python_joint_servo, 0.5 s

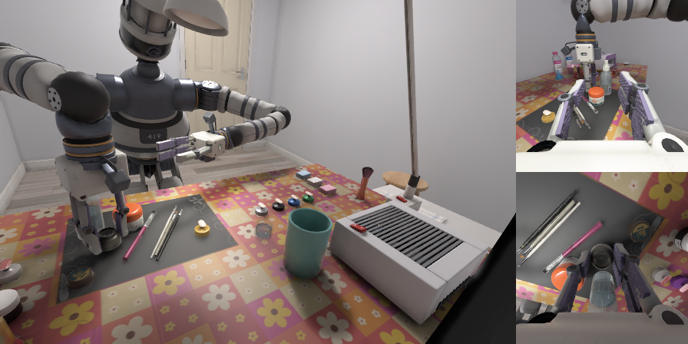R joints 135 18 63 54 116 84 8, 573 -171 787, 0 0 -100, 38 -92 0, 38. L joints 102 53 89 128 139 -13 -65, 442 -19 874, 45 -89 0, -89 -45 0, 56. Torso joints 338. Camera 1002 -150 1076, -76 51 -39, 52 85 9
right.servo_j([2.359, 0.313, 1.106, 0.941, 2.025, 1.463, 0.139])
right.gripper.move(0.038)
left.servo_j([1.774, 0.934, 1.548, 2.226, 2.427, -0.223, -1.131])
left.gripper.move(0.056)
torso.move(0.338)

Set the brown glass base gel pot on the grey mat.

right.servo_j([2.344, 0.322, 1.101, 0.964, 2.016, 1.437, 0.150])
right.gripper.move(0.029)
left.servo_j([1.771, 0.934, 1.551, 2.225, 2.425, -0.221, -1.130])
